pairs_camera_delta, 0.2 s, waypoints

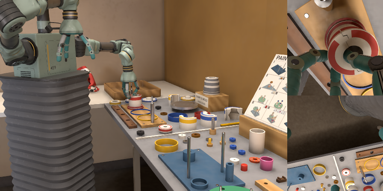R -292 -161 1265, 2 98 21, 46 -20 87, 142, tips 0 -82 147, 71 41 147, -71 41 147. L -80 3 1804, 6 96 26, 95 -14 29, 23, tips 0 20 147, 17 -9 147, -17 -9 146. Base. Camera 473, -2 -98 -21

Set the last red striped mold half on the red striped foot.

R: position x=+0 y=+0 z=+0 index index_x=+0 index_y=+0 index_z=+0 | L: position x=+0 y=+0 z=+0 rotation rx=+0.0 ry=+0.0 rz=-0.1 grip=+2 thumb thumb_x=+0 thumb_y=+2 thumb_z=+0 index index_x=+2 index_y=-1 index_z=+0 middle middle_x=-1 middle_y=-1 middle_z=+0 | base forward=+0 left=+0 turn_left=+0.0
